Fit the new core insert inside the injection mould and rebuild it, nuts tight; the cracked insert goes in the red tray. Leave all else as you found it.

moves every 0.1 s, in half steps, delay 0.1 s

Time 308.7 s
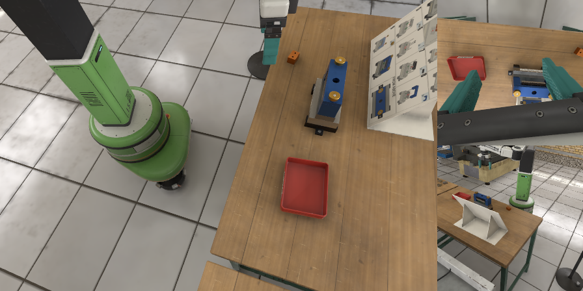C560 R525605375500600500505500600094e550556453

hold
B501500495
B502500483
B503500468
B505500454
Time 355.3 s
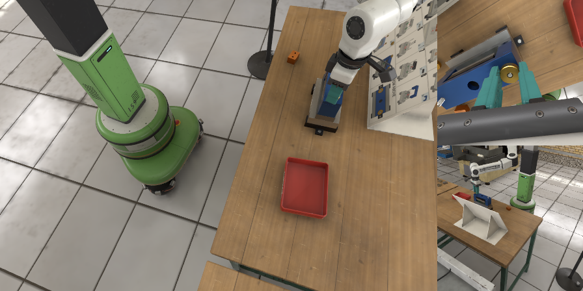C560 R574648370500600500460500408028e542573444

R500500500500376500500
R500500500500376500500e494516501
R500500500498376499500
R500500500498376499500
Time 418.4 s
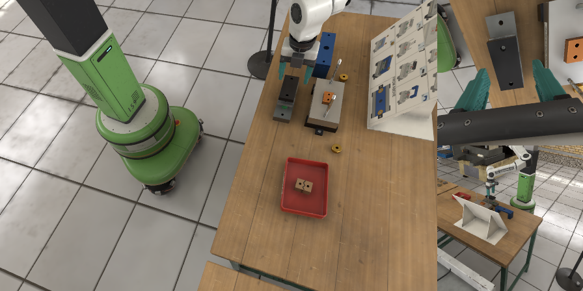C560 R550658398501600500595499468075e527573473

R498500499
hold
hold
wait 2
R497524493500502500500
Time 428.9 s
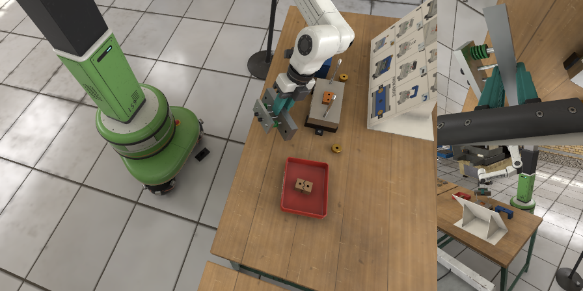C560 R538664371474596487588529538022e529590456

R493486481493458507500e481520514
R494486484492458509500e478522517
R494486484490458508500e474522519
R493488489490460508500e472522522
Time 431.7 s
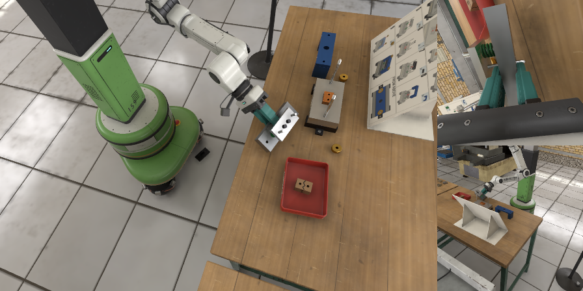C560 R536674366569553451456585530022e451629465

hold
R499488502496502495500
hold
hold
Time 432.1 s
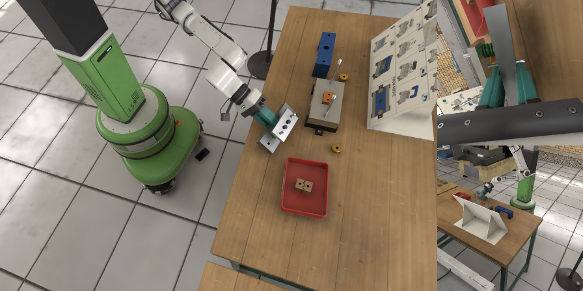C560 R536675365571552452456585528022e454629466

hold
R500496500e498500499
R500504500497500493500e503498499
R497510501e506498502
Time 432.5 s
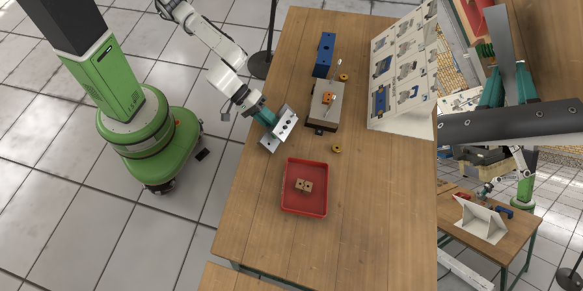C560 R536677365571551452457586528022e455629466

R498514499497500493510e505498503
R499508502499500494508e501498503
hold
hold
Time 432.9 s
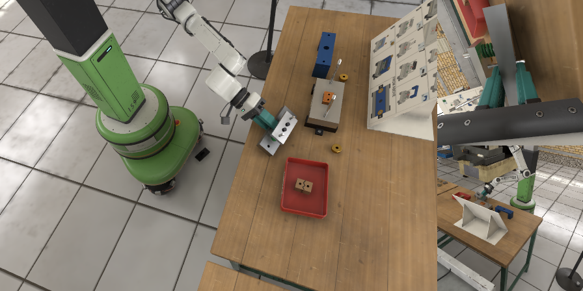C560 R536678365572549452459587527032e456628467

hold
hold
hold
hold
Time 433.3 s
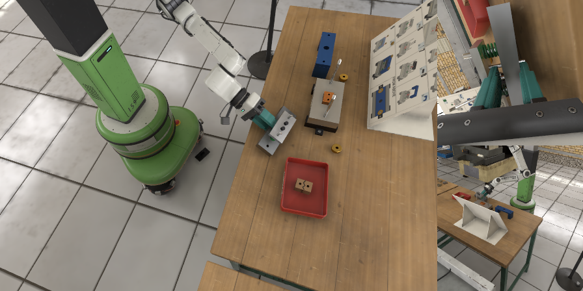C560 R536679365572549452459587527030e456628467

R494500506e511492512
R487498509e523484524
R483494513e536478532
R480488513e546472536
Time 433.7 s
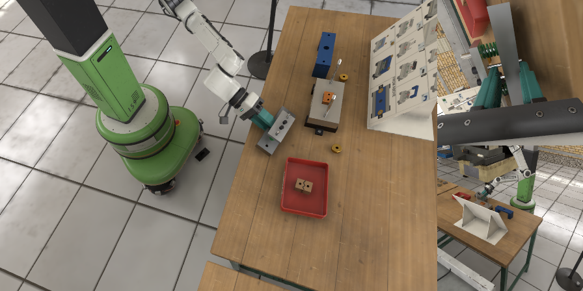C560 R534679367573549452459587527030e460626470

R479486515e557468536
R480484513e574462533
R476486516502500501500e609450529
R483484513500500500500e638442514
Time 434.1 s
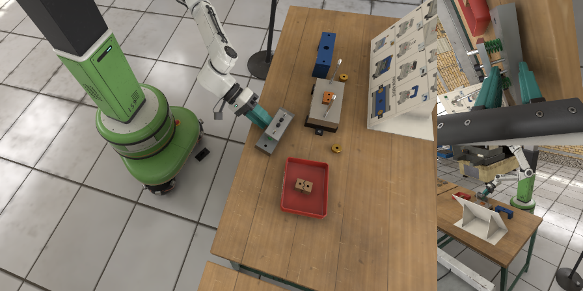C560 R530677370572550452458586528029e476618477

R491480504498500496500e600458502
Re542482498
hold
hold
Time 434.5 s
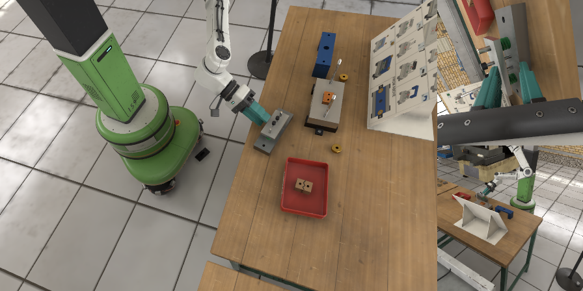C560 R529675370573549452459587527030e490612477

hold
hold
R491484506505500508500e492494512
R483470513509500515500e488488519
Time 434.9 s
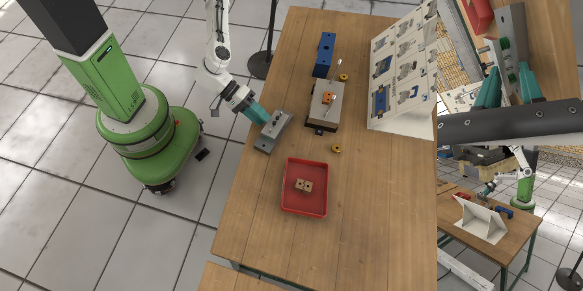C560 R528674371572551452458586528030e489612478

R485462512517500525500e498488515
R491464506522500533540e524488499
R497468501524500537540e553484484
R499470497525500539540e569484470
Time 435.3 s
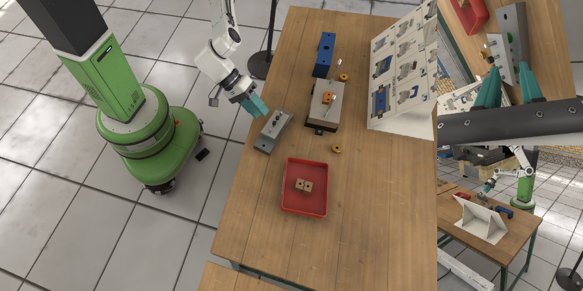C560 R526667372559571461441571539030e493609478

R503474495525500539540e569490459
R508478491525500539539e567496450
R516482486526500538500
R519486481526500538500
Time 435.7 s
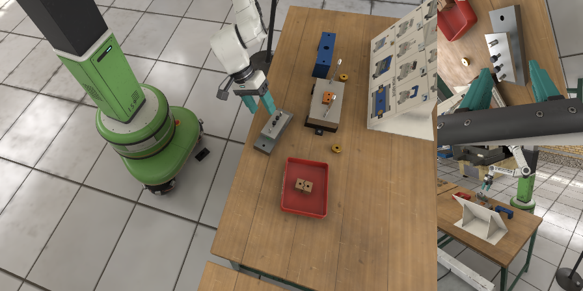C560 R527662371536590476425544550066e507608469

R523490479526500538500
R525490476525500539500e562494421
R527490477526500538500e562486421
R525490480524498534500e553484427
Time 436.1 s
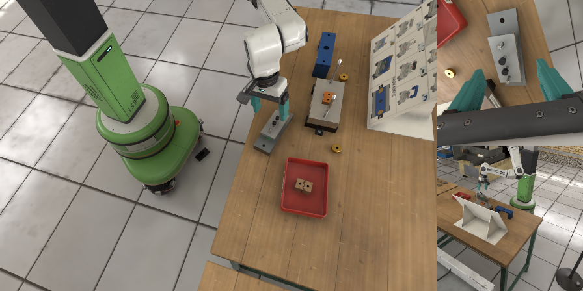C560 R533660366510599494417512555078e520607453

R514492485513498520500
R504496493505500508500
hold
hold
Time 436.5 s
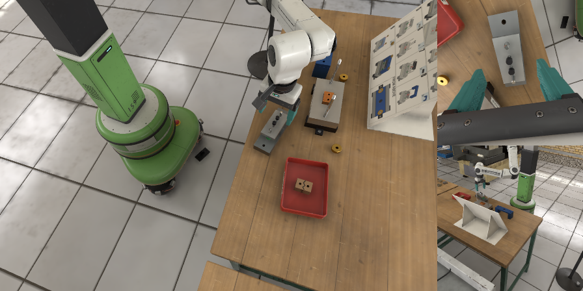C560 R534659364500600500417500555078e524605446

R506524506
R508550510
R506566509
R502568504e483518501
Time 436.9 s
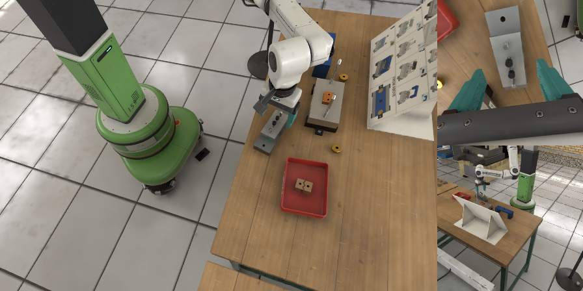C560 R535668366500600500416500555078e521608447

R502570501
R502568501
R500554500
R497538501
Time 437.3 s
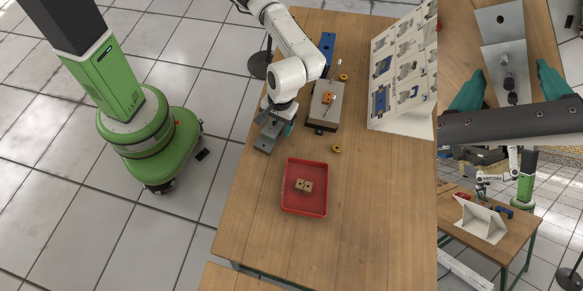C560 R536681366500600500417500555078e517613446

R500520500
hold
R500500500
R500498500500500500460
R500498500500500500460
R500500500500500500460
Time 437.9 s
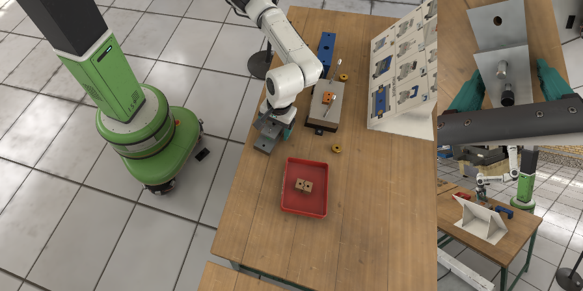C560 R536684366500600500417500555078e516613446

hold
hold
R500498500500500500460
R500498500500500500460
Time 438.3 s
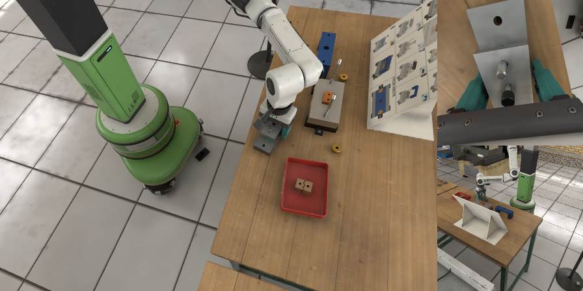C560 R536684366500600500417500555056e516614446

R500498500500500500460
R500498500500500500490
R500498500500500500490
R500498500500500500490
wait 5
R500486500
R500470500500502500500e511486505
R502442501500506500500e521474508
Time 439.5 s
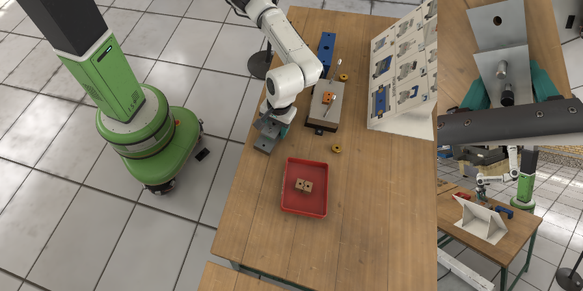C560 R536683366500600500417500555056e517613446

R506420502498512499500e527466513
R513402506498524499500e534458514
R518404509500536500500e538450515
R522412509500542500500e539444513
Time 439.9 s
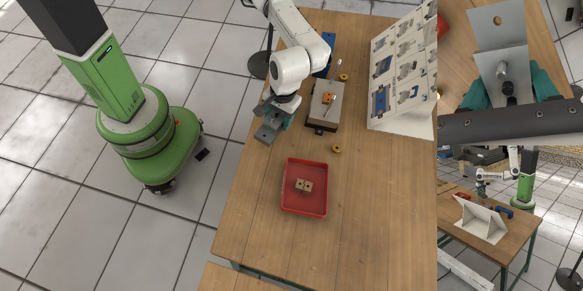C560 R538667367500600500427500568056e523605449

R524422511500544500500e535446513
R524424511500542500500e532446513
R523424512500542500500e530446512
R521426511500542500500e529446511
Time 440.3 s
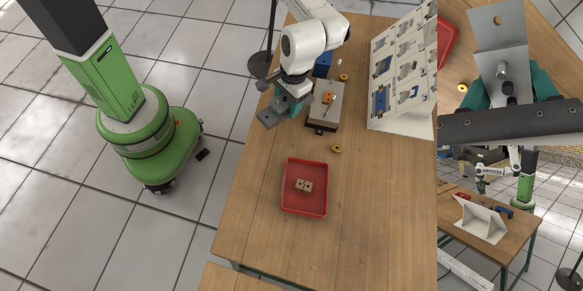C560 R543654369500600500452500588056e529595451

R523428512500542500500e526446512
R521440511500542500500e521452508
R524452511500542500500e516458508
R524464511500542500500e514464509
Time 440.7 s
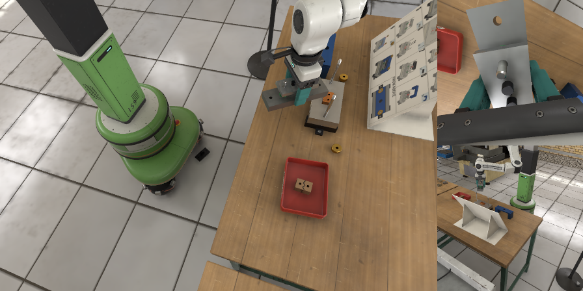C560 R548643372500600500482500598056e533586453

R524470511501542498500e511468509
R521474511501542498500e509470508
R521478511500542500500e506474509
R523482512500540500500e506474509
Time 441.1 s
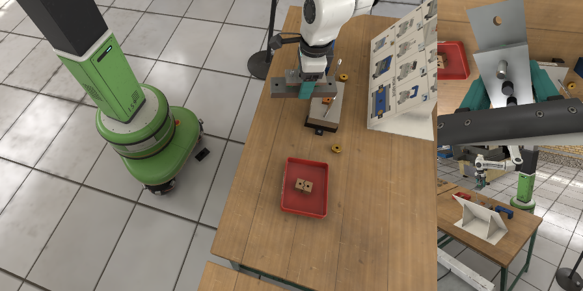C560 R553640374500600500513500599056e535580455

R523484512500540500500e506474509
R521484511501542498500e506476506
R521484511500542500500e506476506
R521484511500542500500e504480505
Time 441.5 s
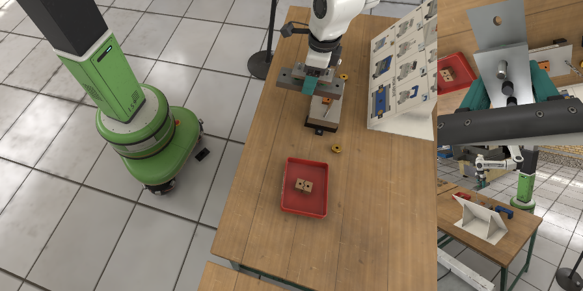C560 R557640376500600500543500590056e536576456

R523484512500540500500e504480505
R521484511498542499500e504480505
R521486511501542498500e504480505
R523484512501542498500e504480505
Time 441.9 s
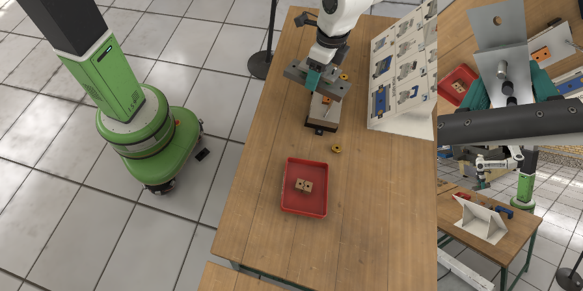C560 R562639379500600500569500573056e536574457

R524484511500542500500e505478503
R523484512500542500500e504484500
R521484511500542500500e503484502
R521484511500540500500e503482502
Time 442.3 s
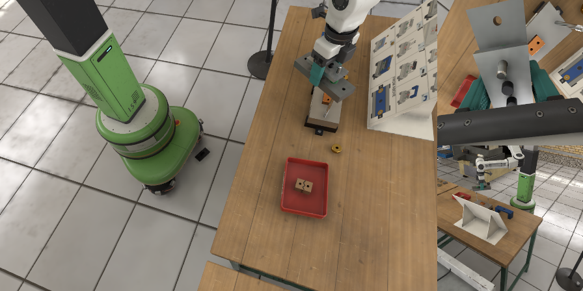C560 R567639381500600500588500548056e537571457

R523484512501540498500e503482502
R521484511501542498500e503484502
R521484511500542500500e503484502
R521484511500542500500e503482502
